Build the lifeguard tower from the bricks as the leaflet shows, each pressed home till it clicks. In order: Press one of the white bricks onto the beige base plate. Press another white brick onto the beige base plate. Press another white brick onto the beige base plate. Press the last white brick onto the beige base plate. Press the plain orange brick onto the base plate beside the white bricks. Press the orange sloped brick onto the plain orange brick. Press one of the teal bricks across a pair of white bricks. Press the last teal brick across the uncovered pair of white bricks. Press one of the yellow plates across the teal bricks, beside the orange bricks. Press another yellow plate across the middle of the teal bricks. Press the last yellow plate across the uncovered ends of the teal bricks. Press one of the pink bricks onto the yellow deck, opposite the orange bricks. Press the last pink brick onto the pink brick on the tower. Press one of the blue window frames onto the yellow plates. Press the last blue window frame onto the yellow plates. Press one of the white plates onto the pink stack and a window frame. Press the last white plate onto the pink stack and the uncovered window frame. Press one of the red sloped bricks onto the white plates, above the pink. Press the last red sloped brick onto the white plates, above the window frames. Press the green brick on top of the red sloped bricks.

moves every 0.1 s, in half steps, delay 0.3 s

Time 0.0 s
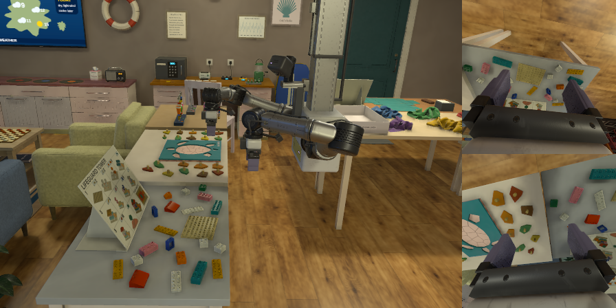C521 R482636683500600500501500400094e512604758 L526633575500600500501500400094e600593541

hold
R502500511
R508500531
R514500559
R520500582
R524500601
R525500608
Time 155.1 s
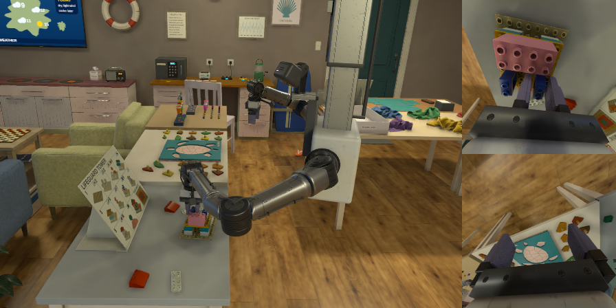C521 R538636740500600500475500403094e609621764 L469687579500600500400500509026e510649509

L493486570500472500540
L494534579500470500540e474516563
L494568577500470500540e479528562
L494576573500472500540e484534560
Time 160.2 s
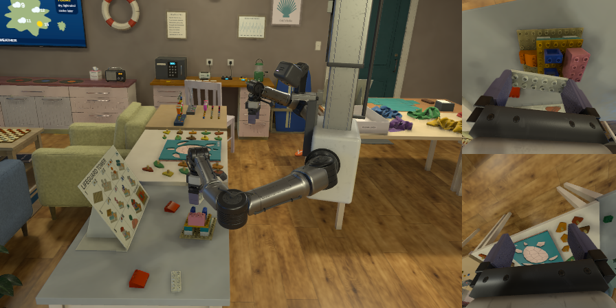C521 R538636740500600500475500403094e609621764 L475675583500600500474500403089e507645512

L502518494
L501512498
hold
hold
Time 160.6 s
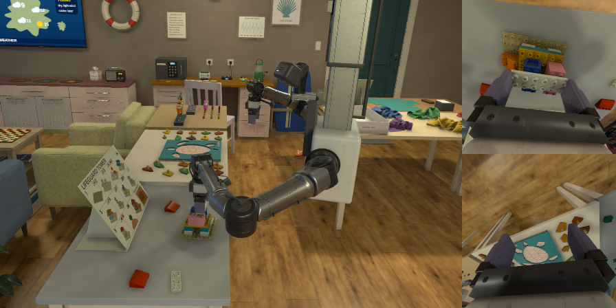C521 R538636740500600500475500403094e609621764 L478678574500600501492501400089e514646502

hold
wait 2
L500504500
L499506502498500499500
L499506502
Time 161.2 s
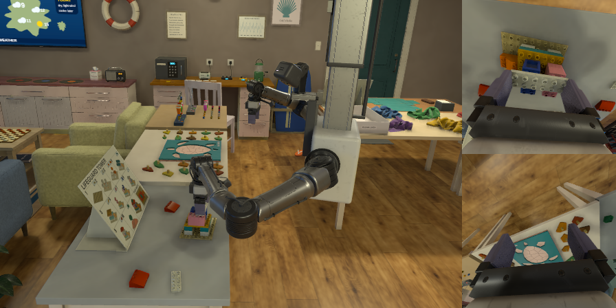C521 R538636740500600500475500403094e609621764 L479679574500600501491501400089e514647501

L500504500
L501506498
L501506498
L500506500
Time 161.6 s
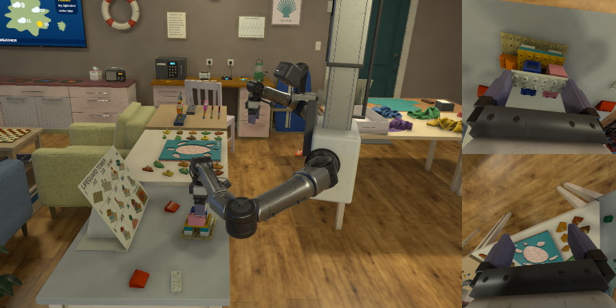C521 R538636740500600500475500403094e609621764 L478680574500600500491500400089e514647502

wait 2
L500512500
L500518500
L500524500
L500528500
L500526500
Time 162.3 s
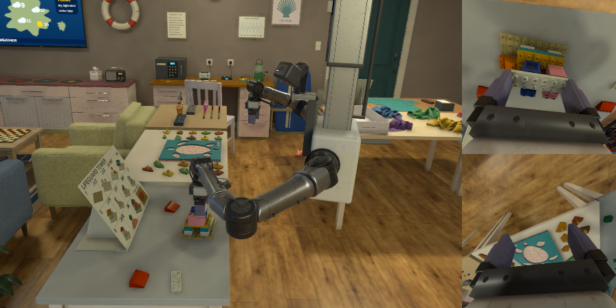C521 R537636740500600500475500403094e609621764 L478681574500600500492500400089e514647502

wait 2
L500514500500500500510
L500504500
L500502500
hold
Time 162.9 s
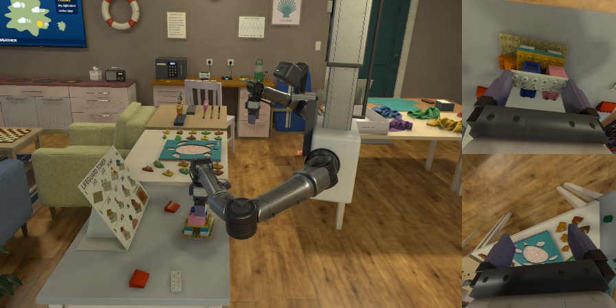C521 R537636739500600500475500403094e609621764 L478682574500600500491500400089e514648502

hold
L500498500
L501484498
L498468493502498501500
L491458467502496501500
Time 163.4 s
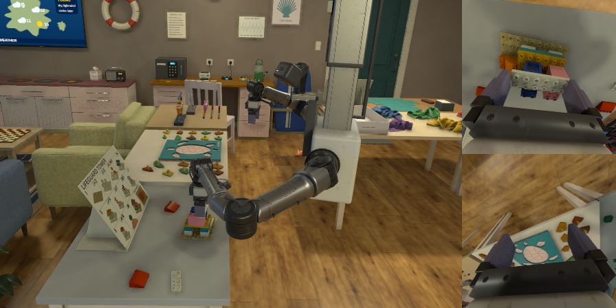C521 R538636740500600500475500403094e609621764 L478682574500600499492499400094e514648502

L485462439500494500500
L479480413500492500500
L477506402500490500500e547482445
L477524397500490500500
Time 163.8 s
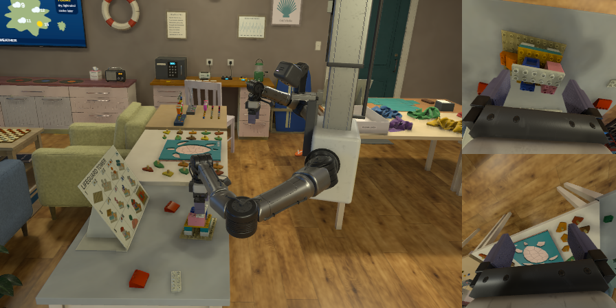C521 R538636740500600500475500403094e609621764 L478676571500600500493500400094e515645500

L477528397500492500500
L476532399500492500500
L476534399500490500500
L475536401499490502500
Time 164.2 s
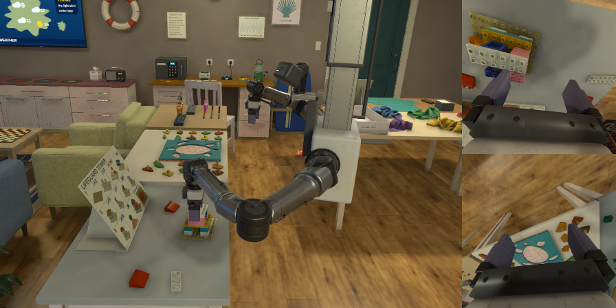C521 R538636740500600500475500403094e609621764 L474676552500600500499500400094e524642489

L477538402499490502500
L477538402500492500500
L477538402500492500500
L479538404498492499500
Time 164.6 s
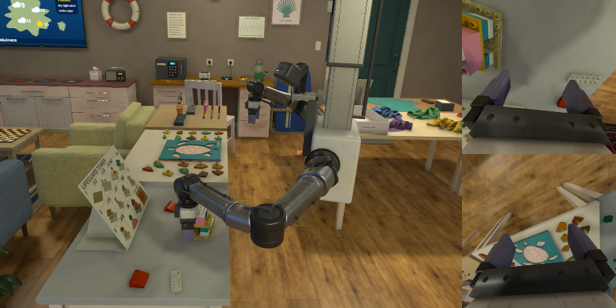C521 R538636740500600500475500403094e609621764 L469683531500600500506500400094e534641481

L478536411497492501500
L482532423499492502500
L485528437500494500500
L490524458500496500500
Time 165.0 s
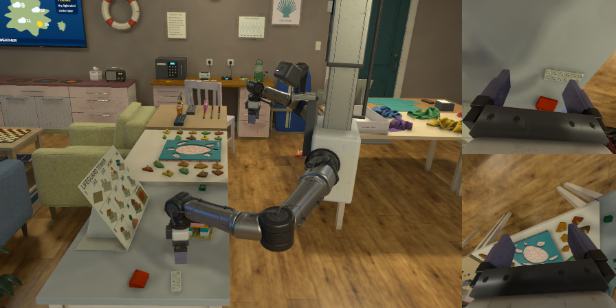C521 R538636740500600500475500403094e609621764 L465691511501600500512500401094e539641478

L494518476
L497512490499498502500
hold
hold
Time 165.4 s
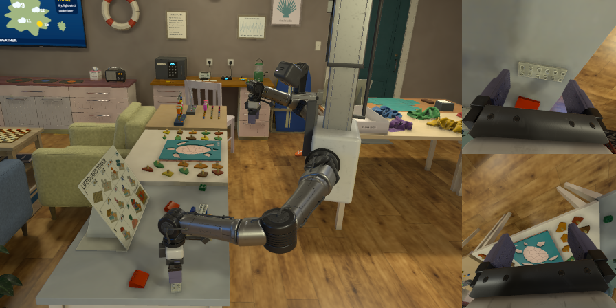C521 R538636739500600500475500403094e609621764 L462697497500600500516500401094e540642477

hold
hold
hold
L501512503501502498500
L503524503
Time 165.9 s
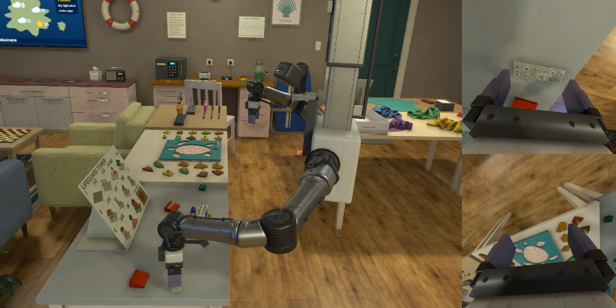C521 R538636740500600500475500403094e609621764 L461698496500600500517500401094e541643477

L503526503
L502518501
L500514500e497496501
L498510499
hold
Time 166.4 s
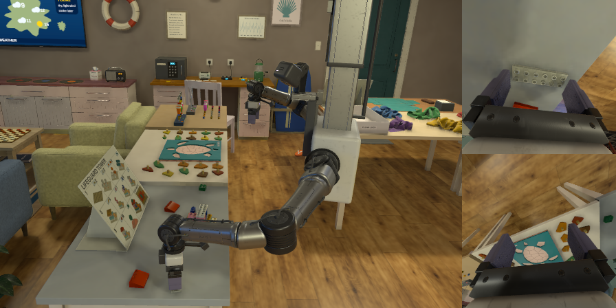C521 R538636740500600500475500403094e609621764 L462702496501600500516500401094e540644478

L500502500
hold
L500500500498502499460
L500500500498502499460
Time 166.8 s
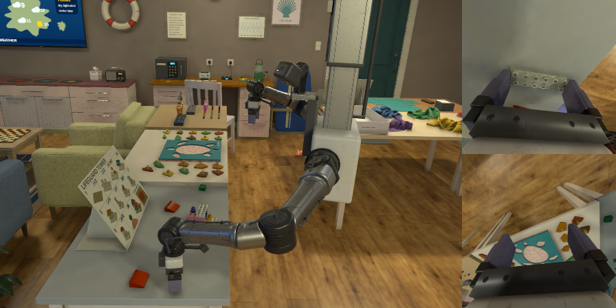C521 R538636740500600500475500403094e609621764 L462704496500600500516500401094e540643478

L500500500500500500460
hold
L500500500500500500460
L500500500500500500490
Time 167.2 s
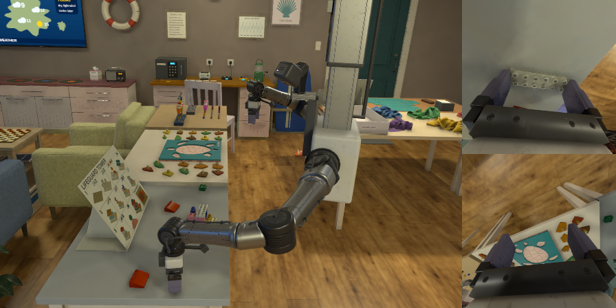C521 R538636740500600500475500403094e609621764 L462704496501600500515500401094e540643478

L500500500500500500490
L500500500500500500490
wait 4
L501482503
L502464507500502500500
L502446529500504500500
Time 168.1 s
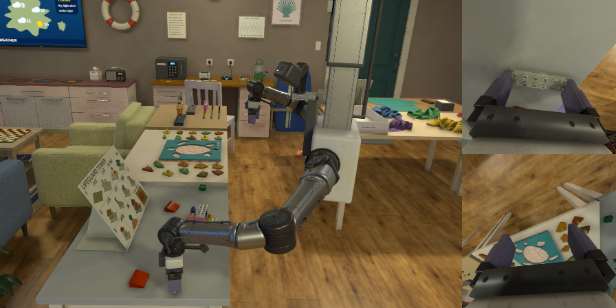C521 R538636740500600500475500403094e609621764 L462704496501600500515500401089e540643478

L505438553500506500500
L508442580500508500500
L509452595500510500500
L510460602501510498500
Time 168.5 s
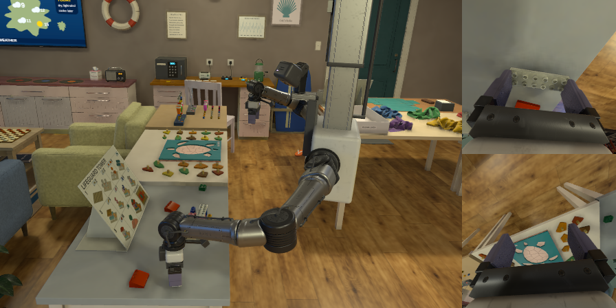C521 R538636739500600500475500403094e609621764 L462698499501600500514500401089e540642477

L510462604501508498500
L510466604500508500500
L509468606500508500500e458498533
L511470607502508501500e456500537
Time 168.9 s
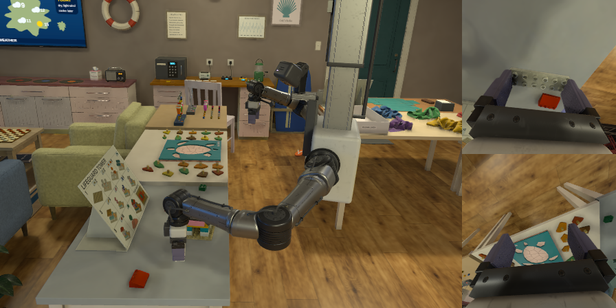C521 R538636740500600500475500403094e609621764 L464687517500600500508499400089e536641480

L511472607503508499500e451504545
L511474607501510498500
L510476609500510500500
L510482604500508500500
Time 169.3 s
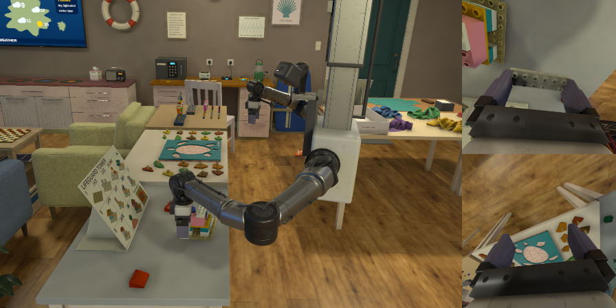C521 R538636740500600500475500403094e609621764 L465680539500600500502500400089e527642487

L512488599500508500500
L509502583500508500500
L506516564
L504522536
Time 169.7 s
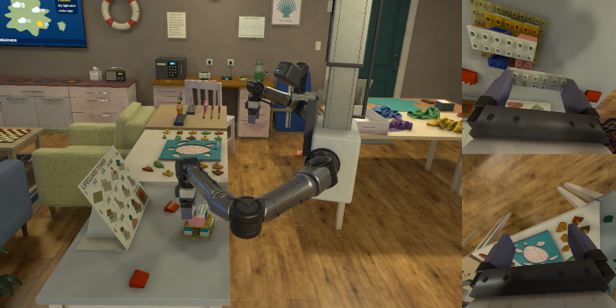C521 R538636740500600500475500403094e609621764 L467675561501600500496500400089e517643498

L503522514502502501500
L502518501
L501512498
L498504499
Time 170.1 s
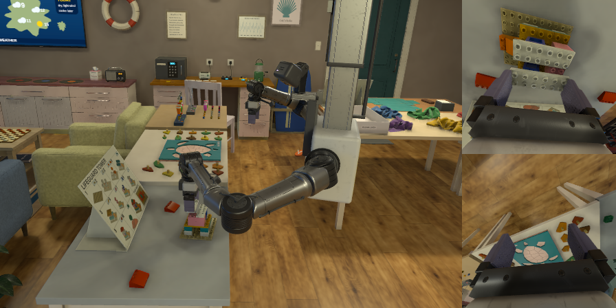C521 R538636740500600500475500403094e609621764 L468677575500600499492499400089e511646507

hold
hold
hold
hold
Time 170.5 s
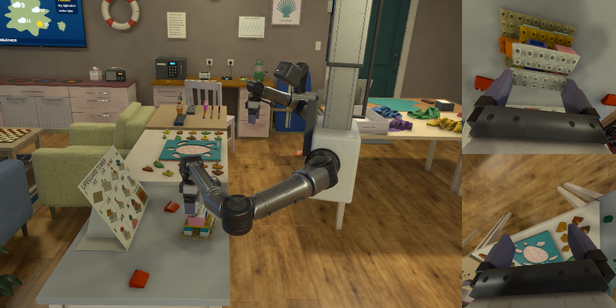C521 R538636740500600500475500403094e609621764 L469680575500600500491500400089e511647506

L503502499499502497500
L506502496
L506502496
L505502498
hold
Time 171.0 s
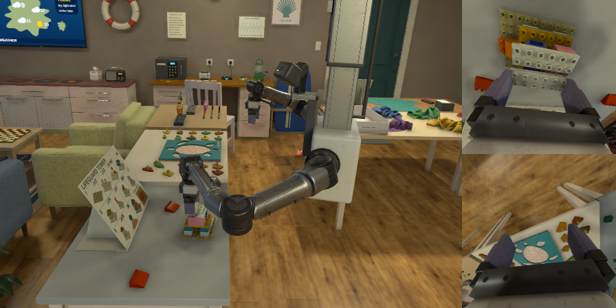C521 R538636740500600500475500403094e609621764 L469680575501600500491500400089e511647506

L502504501
L500506500
L500506500
hold
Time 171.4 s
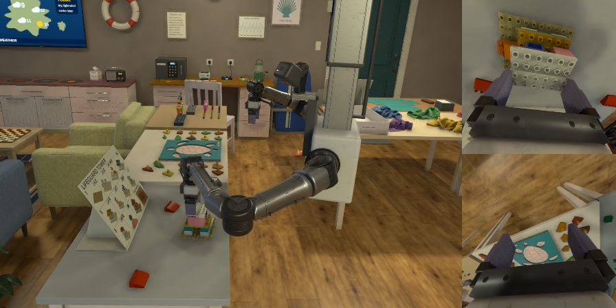C521 R538636740500600500475500403094e609621764 L470680574501600500490500400089e511647506

L500504500
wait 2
L500512500
L500518500e501500498
L500524500
L500526500500500500500
L500524500
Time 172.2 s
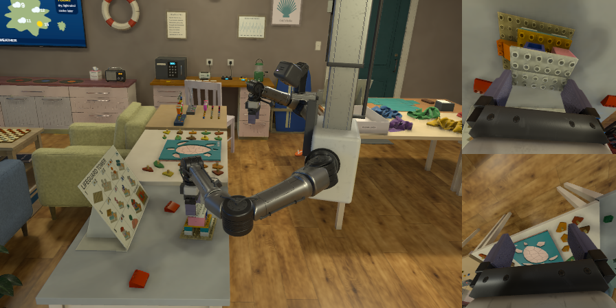C521 R538636740500600500475500403094e609621764 L470681574501600500490500400089e512648506

L500524500
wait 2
L500512500498500499510
L500502500
L500500500
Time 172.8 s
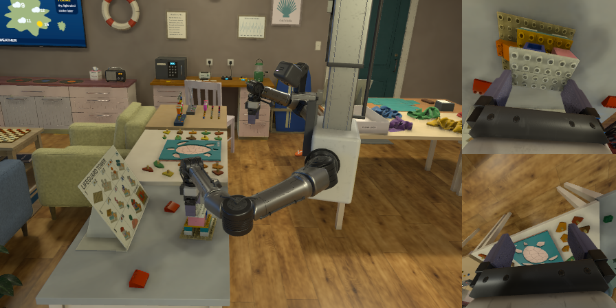C521 R537636739500600500475500403094e609621764 L470682574501600500490500400089e512647506

hold
hold
L500498500
L501482498
L497464492500500500486
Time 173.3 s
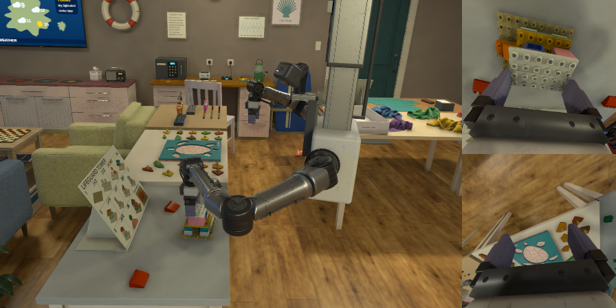C521 R538636740500600500475500403094e609621764 L470682574502600499490500400094e511647506

L483456466
L466464436
L456486413
L451508402
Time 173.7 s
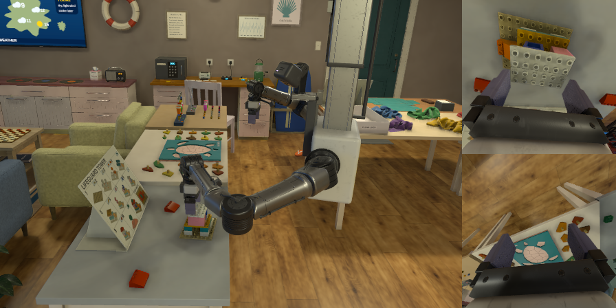C521 R538636740500600500475500403094e609621764 L470678574502600499490499400094e511646506

L450522400
L450528400501500503500e525496469
L450532402e520496475
L450534402499498502500
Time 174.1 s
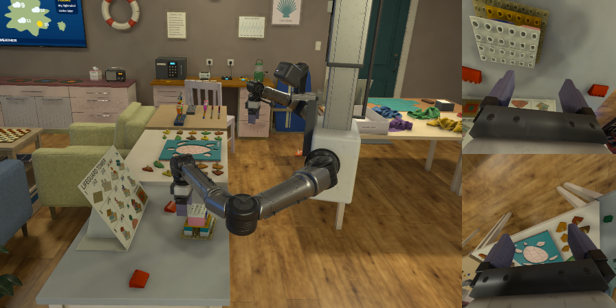C521 R538636739500600500475500403094e609621764 L462674558502600499490499400080e516643499

L450536402
L451536404
L451536404
L451538404
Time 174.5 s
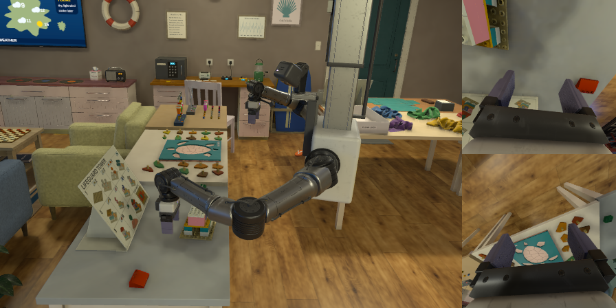C521 R538636739500600500475500403094e609621764 L451681537501600500491500400080e520643494

L452538407
L452538411
L459534422
L466528438501500503500
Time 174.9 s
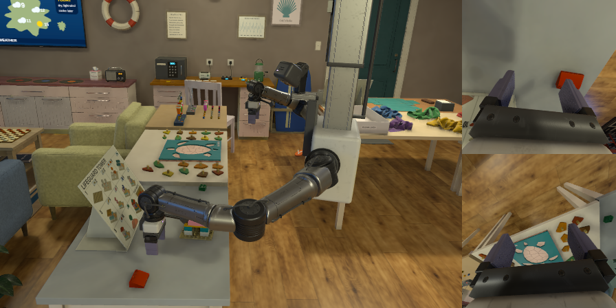C521 R538636740500600500475500403094e609621764 L442688517501600500491500400080e520645495

L477524459
L486520475
L493512491
hold
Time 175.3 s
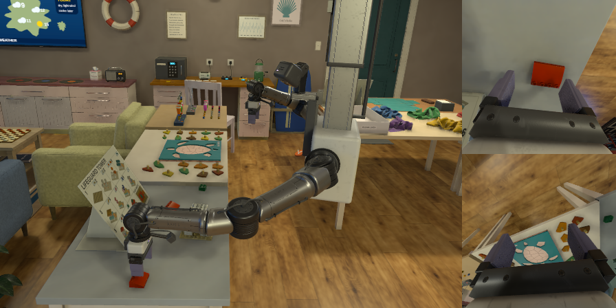C521 R538636740500600500475500403094e609621764 L434695500501600500491500400080e515646501

hold
L500500500
L500502500
L500512500498498499500
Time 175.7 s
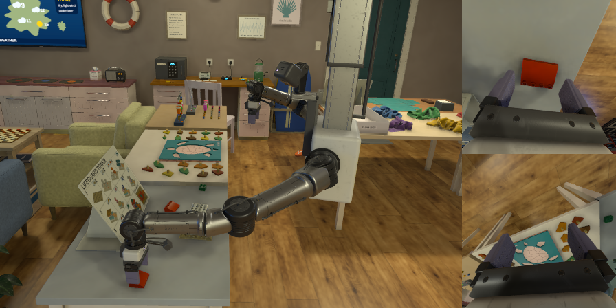C521 R538636740500600500475500403094e609621764 L432698497500600501491501400080e513647504

L501522503
L501530503
L502528501499500502490
L500522500
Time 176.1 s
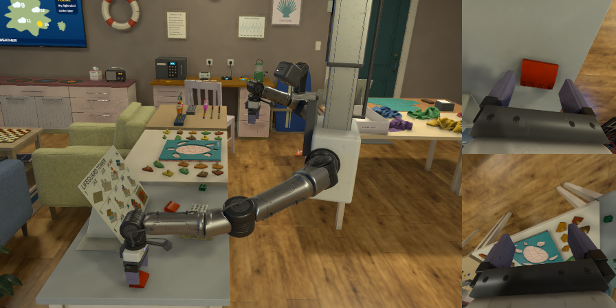C521 R538636740500600500475500403094e609621764 L432699497500600500492500400080e513647504

L500516500
L498510499
hold
hold
